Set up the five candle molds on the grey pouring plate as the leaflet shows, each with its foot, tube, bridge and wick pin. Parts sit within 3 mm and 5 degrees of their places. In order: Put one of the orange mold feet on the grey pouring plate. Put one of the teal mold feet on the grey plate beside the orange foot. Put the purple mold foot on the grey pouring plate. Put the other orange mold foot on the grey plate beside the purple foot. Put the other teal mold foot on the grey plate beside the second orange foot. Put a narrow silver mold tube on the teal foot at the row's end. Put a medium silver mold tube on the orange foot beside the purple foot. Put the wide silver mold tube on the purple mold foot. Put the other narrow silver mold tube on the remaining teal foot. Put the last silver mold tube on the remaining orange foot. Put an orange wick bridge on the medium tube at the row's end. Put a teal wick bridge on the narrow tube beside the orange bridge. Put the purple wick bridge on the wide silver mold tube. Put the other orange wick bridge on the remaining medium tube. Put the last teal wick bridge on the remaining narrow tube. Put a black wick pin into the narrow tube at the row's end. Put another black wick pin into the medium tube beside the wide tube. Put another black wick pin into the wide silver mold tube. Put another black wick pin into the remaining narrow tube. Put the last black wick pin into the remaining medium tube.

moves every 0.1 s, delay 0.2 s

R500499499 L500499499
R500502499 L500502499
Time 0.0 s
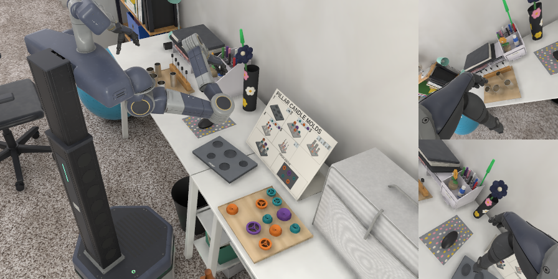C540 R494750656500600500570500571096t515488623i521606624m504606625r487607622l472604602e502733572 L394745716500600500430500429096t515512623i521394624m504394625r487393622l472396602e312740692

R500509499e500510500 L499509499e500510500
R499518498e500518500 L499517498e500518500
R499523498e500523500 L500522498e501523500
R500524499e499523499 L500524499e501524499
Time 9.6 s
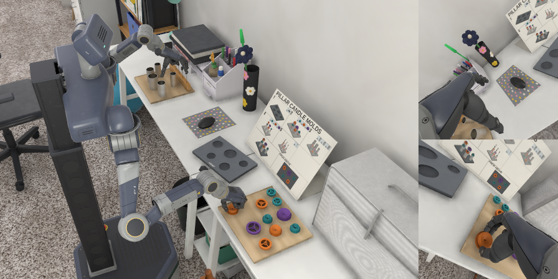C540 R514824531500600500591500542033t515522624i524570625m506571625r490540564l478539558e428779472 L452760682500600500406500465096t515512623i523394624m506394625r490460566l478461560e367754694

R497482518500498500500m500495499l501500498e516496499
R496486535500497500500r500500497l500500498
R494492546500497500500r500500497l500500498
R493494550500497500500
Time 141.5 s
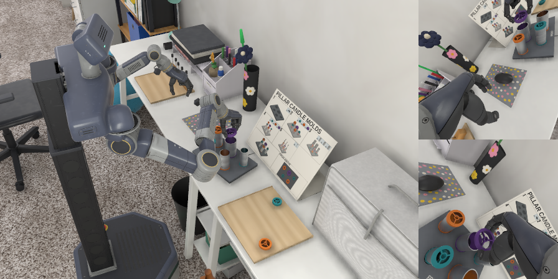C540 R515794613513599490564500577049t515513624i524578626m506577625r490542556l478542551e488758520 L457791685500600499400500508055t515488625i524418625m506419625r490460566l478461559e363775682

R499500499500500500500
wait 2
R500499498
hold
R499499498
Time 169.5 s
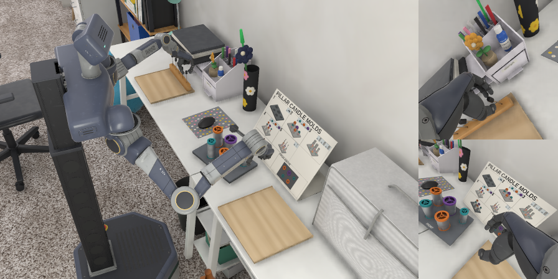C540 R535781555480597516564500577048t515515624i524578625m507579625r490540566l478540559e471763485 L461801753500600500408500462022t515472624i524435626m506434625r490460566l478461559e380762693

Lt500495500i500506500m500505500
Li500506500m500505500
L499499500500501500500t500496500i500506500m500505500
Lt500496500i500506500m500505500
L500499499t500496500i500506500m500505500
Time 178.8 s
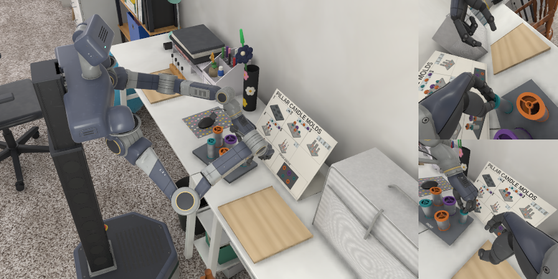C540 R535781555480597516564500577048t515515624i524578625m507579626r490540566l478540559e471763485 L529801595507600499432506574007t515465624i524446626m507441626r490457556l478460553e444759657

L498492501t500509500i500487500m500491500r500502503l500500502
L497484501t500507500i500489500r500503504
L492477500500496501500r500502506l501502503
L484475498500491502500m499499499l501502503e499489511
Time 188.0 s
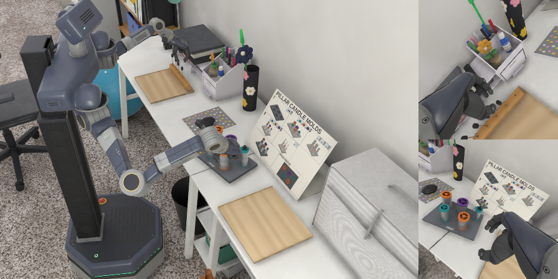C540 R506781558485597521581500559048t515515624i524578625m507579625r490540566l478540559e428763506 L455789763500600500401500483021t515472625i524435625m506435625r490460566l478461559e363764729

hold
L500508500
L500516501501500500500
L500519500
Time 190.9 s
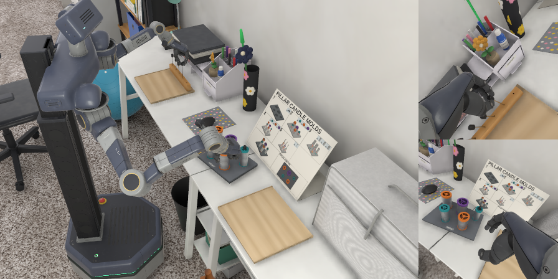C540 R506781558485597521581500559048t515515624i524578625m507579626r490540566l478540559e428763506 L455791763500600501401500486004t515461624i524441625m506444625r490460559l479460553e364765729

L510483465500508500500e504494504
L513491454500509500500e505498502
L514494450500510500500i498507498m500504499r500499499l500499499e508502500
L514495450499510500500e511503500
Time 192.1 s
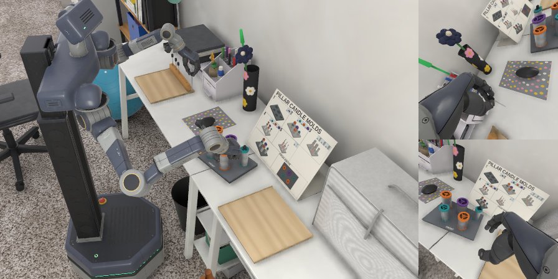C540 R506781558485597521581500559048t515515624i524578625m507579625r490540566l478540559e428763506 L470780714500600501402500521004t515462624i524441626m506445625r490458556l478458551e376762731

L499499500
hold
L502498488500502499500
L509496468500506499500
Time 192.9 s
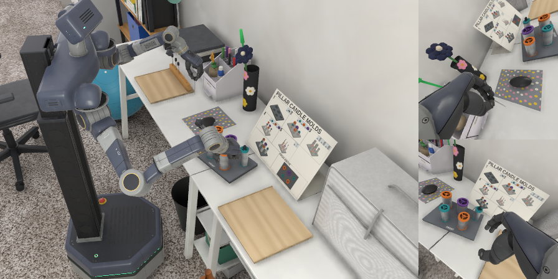C540 R506781558485597521581500559048t515515624i524578625m507579625r490540566l478540559e428763506 L476778696500600501405500532004t515462624i524441626m506445625r490458556l478458551e386761731

L514494451500509500500e537492493
L514494450500509500500e539491490
L514494450499509500500t500491497i498508497m500502499r500499500e539491488
L514494450499509499500e538491485
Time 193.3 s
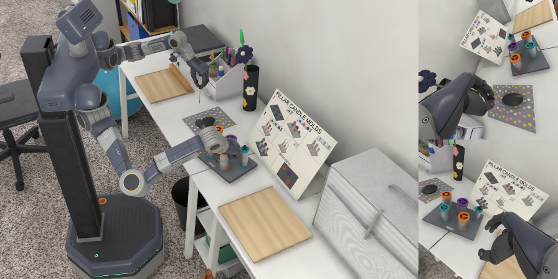C540 R506781558485597521581500559048t515515624i524578625m507579625r490540566l478540559e428763506 L482776674500600501411499546003t515461624i524441626m506446625r490458556l478458551e403757728

L514494451500509499500
L514494451500509500500
L514494451499510500500
L514494451499510499500e535490472
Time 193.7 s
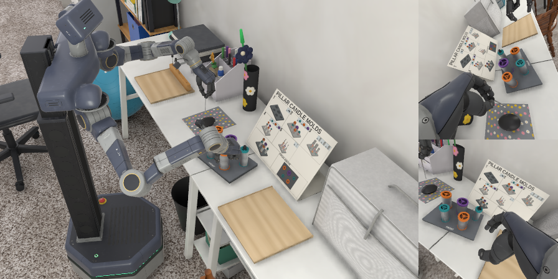C540 R506781558485597521581500559048t515515624i524578625m507579625r490540566l478540559e428763506 L489774652500600501419499558003t515461624i523441626m506446625r490457556l478458551e420752720

L514494451500509499500e533487471
L514494451500509499500e532487467
L514494451500509500500e529489464
L514494451499509500500e526490462
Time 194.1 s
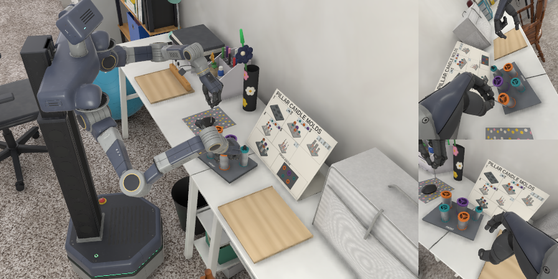C540 R506781558485597521581500559048t515515624i524578625m507579625r490540566l478540559e428763506 L496771629500600501428499569003t515461624i523441626m506446625r490457556l478458551e435747707

L514494451499509499500e523491460
L514494452500509499500e521489457
L514496453500509499500e517489457
L513498456499509499500e514491456
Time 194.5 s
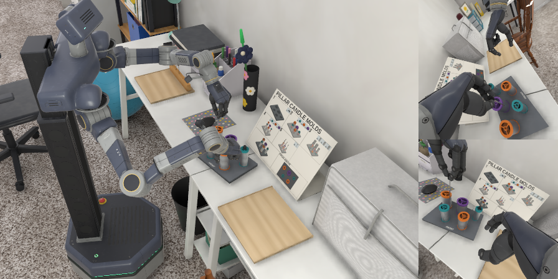C540 R506781557485597521581500559048t515515624i524578625m507579625r490540566l478540559e428763506 L503769607500600501439499579003t515461624i523441626m506446625r490457556l478458551e446742689

L509503467499508499500e508497466
L504510483499506499500
L501511495
L499506500500501500500
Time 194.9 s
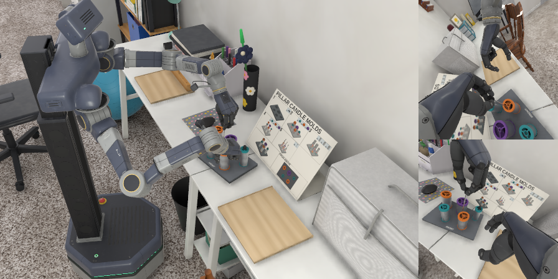C540 R506781557485597521581500559048t515515624i524578625m507579625r490540566l478540559e428763506 L508770592500600500448500585003t515461624i523441626m506445625r490457556l478458551e450739676

hold
hold
hold
hold
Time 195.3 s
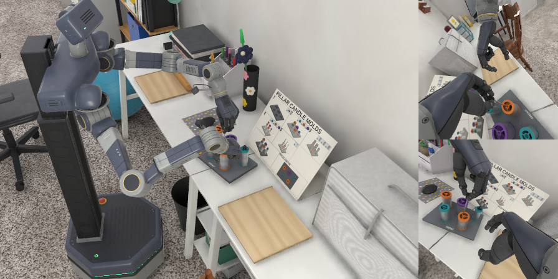C540 R506781558485597521581500559048t515515624i524578625m507579625r490540566l478540559e428763506 L508773592500600500450500586003t515461624i523441626m506445625r490457556l478458551e450741674

L499499502
L499499503
L499499503
L498499502
L498499501
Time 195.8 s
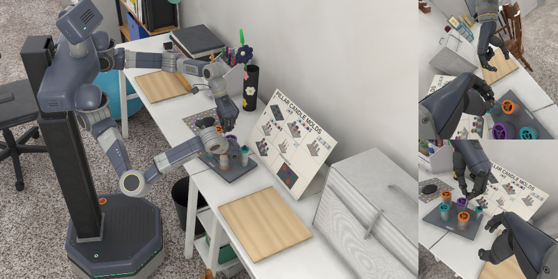C540 R506781557485597521581500559048t515515624i524578625m507579626r490540566l478540559e428763506 L508773592500600500449500586003t515461624i523441626m506445625r490457556l478458551e450741674

Lt499492497i499509496m501501499
Ll501501501
Li499505498m500501499
Lt501491497i498503499m500502499
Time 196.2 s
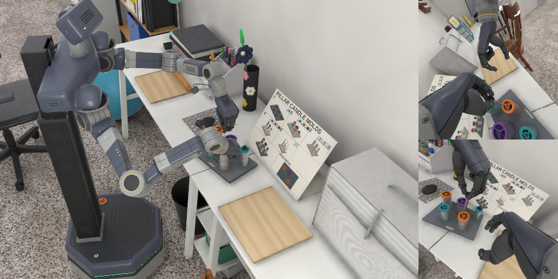C540 R506781557485597521581500559048t515515624i524578625m507579626r490540566l478540559e428763506 L508773592500600500449500586003t515462624i524442625m506445625r490457556l478458551e450741674

Lm500503499l501501501
Lt501492498
Li499505499l501501501
hold
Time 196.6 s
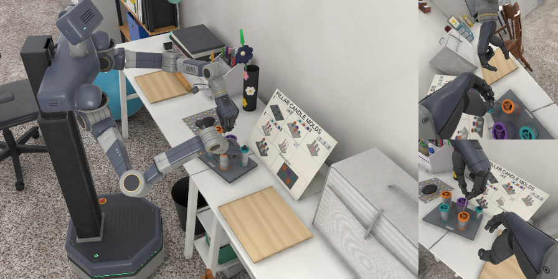C540 R506781557485597521581500559048t515515624i524578625m507579625r490540566l478540559e428763506 L508773592500600500450500586004t514461624i524441625m506444625r490457556l479460552e450741674

hold
hold
hold
L499504502498500497500
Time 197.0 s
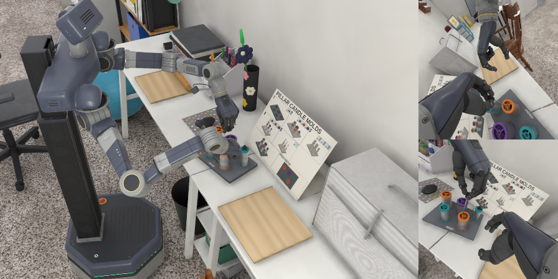C540 R506781557485597521581500559048t515515624i524578625m507579625r490540566l478540559e428763506 L508772592500600500450500586004t515461624i524440626m506444625r490457556l479460552e450741674

L498509504497500495500
L497511504498500497500
L498509502498500498500
L499509501
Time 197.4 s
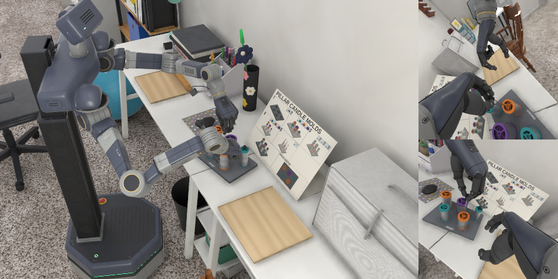C540 R506781557485597521581500559048t515515624i524578625m507579626r490540566l478540559e428763506 L508776593504600498450504586004t515461624i524440626m506444625r490457556l479460552e448745678

L499510502
L499513501
L499516501
L499521501e498508500
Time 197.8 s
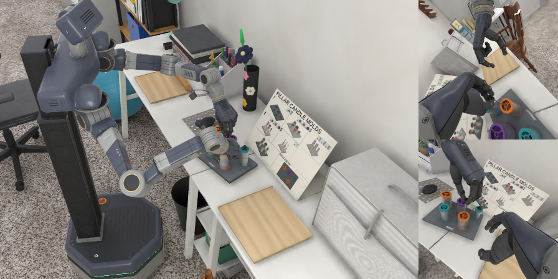C540 R506781557485597521581500559048t515515624i524578625m507579626r490540566l478540559e428763506 L508781593505600496450506586004t515461624i524440626m506444625r490457556l479460552e447748678

L499525501
L499526501
L498525501
L498520500
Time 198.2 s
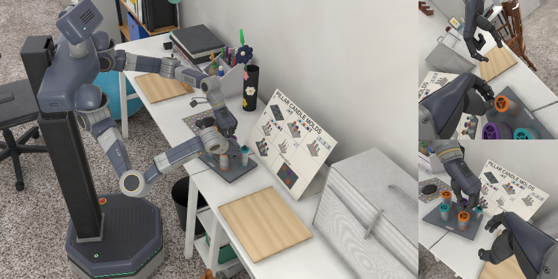C540 R506781557485597521581500559048t515515624i524578625m507579626r490540566l478540559e428763506 L508792593505600497450506586004t515461624i524440626m506444625r490457556l479460552e446753679

L499515500
L499511501
L499508501
L499505501
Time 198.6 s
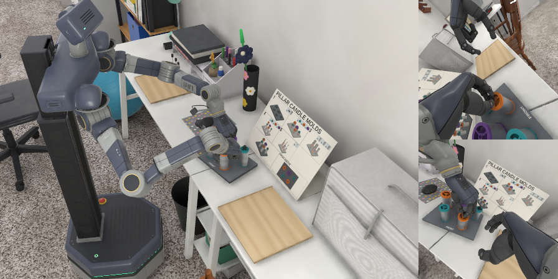C540 R506781557485597521581500559048t515515624i524578625m507579625r490540566l478540559e428763506 L508799593505600497450506586004t515461624i524440626m506444625r490457556l479460552e444757678

hold
hold
Lt500494498i499504499m500502499l500501501
Lt500498500i500501500m500501500l500500501
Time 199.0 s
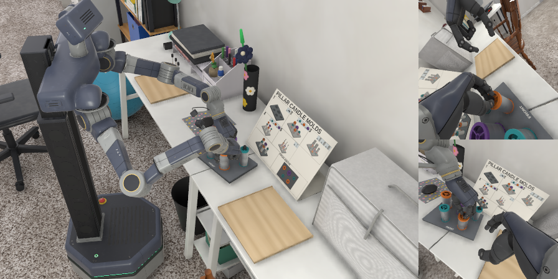C540 R506781557485597521581500559048t515515624i524578625m507579626r490540566l478540559e428763506 L508801593506600496450506586004t515461624i524440626m506444625r490457556l479460552e444758678

L498500501500499500500t500501500i500499500m500499500l500499500
Lt500502500i500498500m500498500l500499500
L499500501t500503500i500497500m500496500
L499498501500499500500t500504500i500496500m500495500
L499489500t500508500i500494499m500492500r500502503l501500502
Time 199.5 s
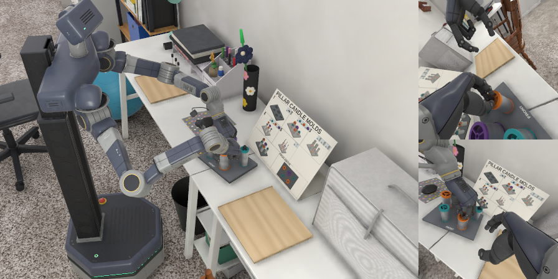C540 R506781557485597521581500559048t515515624i524578625m507579625r490540566l478540559e428763506 L508801593505600497449506586008t515463624i524438626m506442625r490457556l478460552e444758678

L498480503i500498499m500494500r500501503e504489503
L495476514500496500500r500502506l501501505e501489514
L491478526500492500500r500501503e495494525
L487486539500491500500r500500502l500501504e488502534
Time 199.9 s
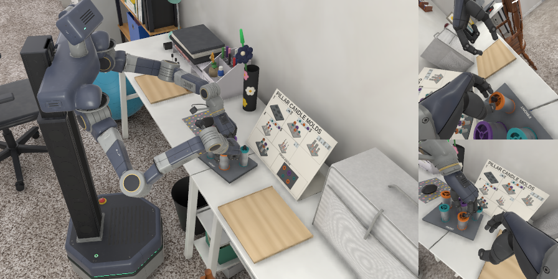C540 R506781557485597521581500559048t515515624i524578625m507579625r490540566l478540559e428763506 L507794595506600497446506584021t515471624i524434625m506435625r490458560l479460555e445755681

L484494547500492501500r500500502e482507539
L483498550500492501500e478509539
L483498550500491501500r500500502e475509537
L483497550500491501500r500500502l501500501e473508534
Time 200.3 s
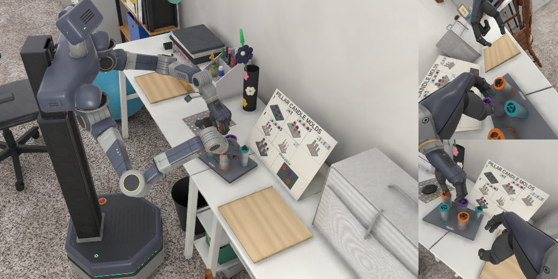C540 R506781558485597521581500559048t515515624i524578625m507579626r490540566l478540559e428763506 L501790615506600498435506576022t515471624i524434625m506435625r490459563l478461559e437757698

L483498550500492501500e471507532
L483498550500492501500e469507529
L483498550500491501500r500501501e468506526
L483498550501491501500e467505524
